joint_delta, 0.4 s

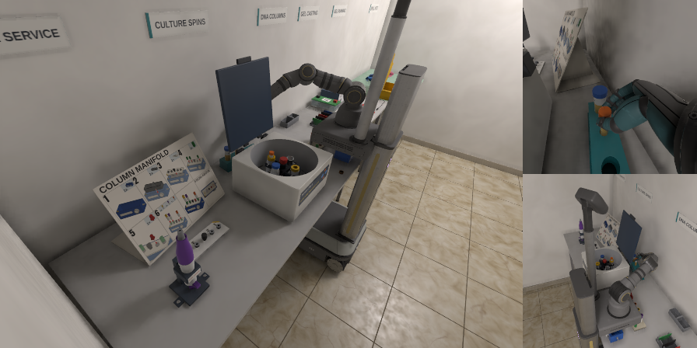R joints -17 70 38 66 27 25 -33, 433 482 878, -48 43 -76, 67 74 -1, 16, tips 13 24 104, 18 52 105, 3 52 105. Torso joints 579. Base. Camera -283 1313 1517, 44 -66 -60, -81 -59 5

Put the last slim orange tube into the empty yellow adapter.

R500436490523502522542485t501510497i499492498m500497499 B500500500
